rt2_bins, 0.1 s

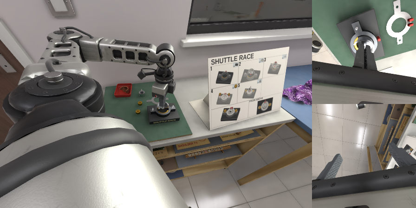R 318 -125 372, 0 0 -100, 0 100 0, 110. L 324 355 89, 0 0 -100, 85 52 0, 3. Base. Head 55 45. Camera 87 67 450, 41 58 -70, 82 -58 0

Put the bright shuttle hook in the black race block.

0 128 128 128 128 128 128 0 128 128 126 128 128 128 255 128 128 128 128 128
